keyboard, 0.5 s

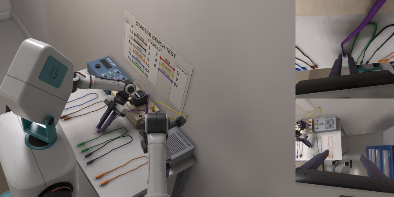R 115 904 669, 10 96 26, 39 20 -90, 128. L -116 1287 1127, -50 74 -45, 67 -1 -74, 22. Base. Camera 1309, 7 68 73, 100 -10 0

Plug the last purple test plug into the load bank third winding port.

L> w1 x22
